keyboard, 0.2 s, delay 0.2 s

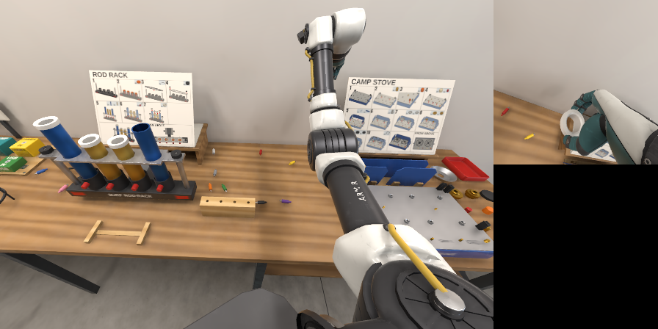R 260 272 673, 0 100 0, 26 0 96, 48, tips 15 15 124, 25 78 125, 6 78 125, -10 42 56, -22 41 51. Base. Head -28 42. Camera 649, 1 70 72, 100 -2 0

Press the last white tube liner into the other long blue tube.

> a3 r12 w2 q3 x15
